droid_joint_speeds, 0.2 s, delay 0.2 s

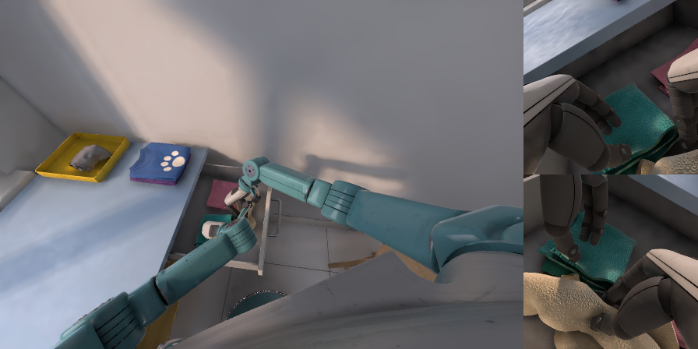R joints 46 10 -51 56 61 -66 -33, 458 -51 624, -38 -8 -92, 40 88 -24, 6, tips 16 31 126, 22 51 126, 4 52 126. L joints 36 4 -75 82 -8 -101 139, 419 28 643, 22 -17 -96, -44 -90 6, 24, tips 15 -27 124, 21 -66 126, 4 -67 125. Torso joints 249. Base. Head -20 54. Camera 160 -25 1293, 55 -20 -81, -34 -94 0

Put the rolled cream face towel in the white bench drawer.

[0.00, 0.00, 0.00, 0.00, 0.00, 0.00, 0.00, 1.00, 0.000, 0.000, 0.000, 0.000, 0.000, 0.000, 0.000, 0.000, 0.000, -0.02, -0.04, -0.01, -0.16, -0.03, 0.11, 0.03, 0.75, 0.000, 0.000, 0.000, 0.000, 0.000, 0.000, 0.000, 0.000, 0.000, 0.000, 0.000, 0.000, 0.00, 0.00, 0.00]
